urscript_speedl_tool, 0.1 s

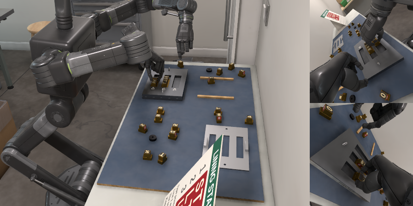R -31 741 1328, -6 93 -36, 98 -1 -18, 9, tips 16 30 124, 15 62 126, 6 45 63, -10 43 56, -22 42 51. L 90 684 1440, 0 100 0, 18 0 98, 17, tips 15 -25 124, 16 -69 125, 6 -44 74, -10 -40 66, -21 -39 60. Base. Camera 1670, -2 55 84, 100 5 0

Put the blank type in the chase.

speedl(in_tool([0.000, 0.000, 0.000, 0.00, 0.00, 0.00]), a=5) # right
rq_move(226) # right
set_thumb([0.000, 0.000, 0.000]) # right
set_index([-0.002, 0.012, 0.001]) # right
set_middle([0.000, 0.000, 0.000]) # right
set_ring([0.000, 0.000, 0.000]) # right
set_little([0.000, 0.000, 0.000]) # right
speedl(in_tool([0.000, 0.000, 0.000, 0.00, 0.00, 0.00]), a=5) # left
rq_move(211) # left
set_thumb([0.000, 0.000, 0.000]) # left
set_index([0.000, 0.000, 0.000]) # left
set_middle([0.000, 0.000, 0.000]) # left
set_ring([0.000, 0.000, 0.000]) # left
set_little([0.000, 0.000, 0.000]) # left
set_base([0.000, 0.000, 0.00])
